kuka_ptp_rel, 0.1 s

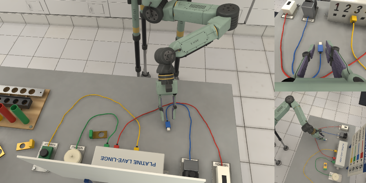R joints -77 100 86 125 121 69 -71, 774 131 59, 68 17 -71, 24 -97 0, 34. Torso joints 618. Camera 1277 138 928, -56 -15 -81, -18 98 -5

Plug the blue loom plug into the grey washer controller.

PTP_REL {A1 0.20, A2 -0.59, A3 0.89, A4 -0.03, A5 1.09, A6 -0.23, A7 -0.31}
